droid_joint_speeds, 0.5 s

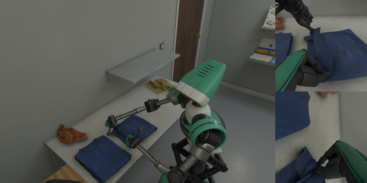R joints 67 15 -57 50 12 -99 38, 612 -267 52, -44 -45 -78, 85 -48 -20, 0, tips 16 37 126, 16 53 126, 6 45 63, -10 43 56, -22 42 51. L joints 39 18 -47 94 63 -62 19, 437 -100 53, -42 -45 -79, -78 63 5, 0, tips 14 -39 125, 16 -54 126, 6 -45 63, -10 -43 56, -22 -42 51. Torso joints 260. Base. Camera 457 976 1170, -3 -85 -53, -100 5 -2

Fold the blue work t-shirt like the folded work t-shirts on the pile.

[0.07, -0.17, -0.04, -0.33, -0.05, 0.09, 0.02, 1.00, 0.000, 0.000, 0.000, 0.000, 0.000, 0.000, 0.000, 0.000, 0.000, 0.000, 0.000, 0.000, 0.000, 0.000, 0.000, -0.01, 0.00, 0.03, -0.08, 0.09, 0.02, -0.09, 1.00, 0.000, 0.000, 0.000, 0.000, 0.000, 0.000, 0.000, 0.000, 0.000, 0.000, 0.000, 0.000, 0.000, 0.000, 0.000, 0.000, 0.000, 0.000, 0.000]
